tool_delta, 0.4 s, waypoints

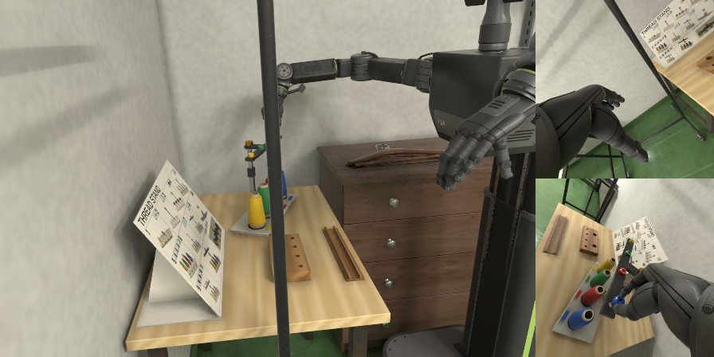R 11 321 1359, 0 100 0, -50 0 -86, 6, tips 13 25 105, 13 51 106, 5 38 56, -8 35 50, -18 34 45. L 285 208 518, 0 100 0, 99 0 14, 81, tips 13 10 103, 18 -89 104, 3 -89 105, -11 -90 102, -24 -88 86. Base. Camera 605, -2 35 94, 100 6 0

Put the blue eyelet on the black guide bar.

R500499507499501500494t501508498i501492498m500500500r500500500l500500500 B500500500
